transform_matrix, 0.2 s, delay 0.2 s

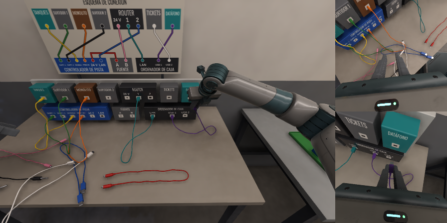R 733 -139 189, 55 9 -83, 16 -99 0, 16. L 500 550 245, 47 -32 -82, -57 -82 0, 30. Base. Head 0 36. Camera 140 1 589, 81 0 -59, 0 -100 0
right matrix: 0.822 0.161 0.547 0.733 0.132 -0.987 0.091 -0.139 0.554 -0.002 -0.832 0.189; gripper: 0.016
left matrix: 0.677 -0.567 0.470 0.500 -0.465 -0.824 -0.324 0.550 0.571 0.001 -0.821 0.245; gripper: 0.030
base: 0.000 0.000 0.000
head: -0.002 0.628

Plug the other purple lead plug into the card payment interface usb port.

right matrix: 0.834 0.013 0.552 0.785 0.011 -1.000 0.006 -0.128 0.552 0.001 -0.834 0.202; gripper: 0.000
left matrix: 0.677 -0.567 0.470 0.500 -0.465 -0.824 -0.325 0.551 0.571 0.001 -0.821 0.245
